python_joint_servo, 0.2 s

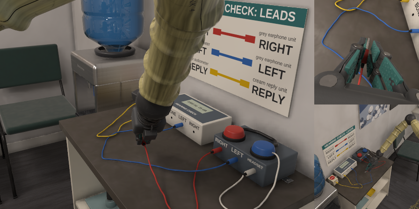R joints 127 45 22 113 -48 -2 150, 764 -239 83, 46 51 -73, 74 -68 0, 13. Torso joints 637. Camera 112 -747 516, 76 53 -38, 58 -81 1
arm.servo_j([2.216, 0.789, 0.377, 1.965, -0.831, -0.037, 2.624])
arm.gripper.move(0.013)
torso.move(0.637)

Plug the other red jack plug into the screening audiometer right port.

arm.servo_j([2.276, 0.600, 0.227, 1.979, -0.557, 0.157, 2.636])
arm.gripper.move(0.000)
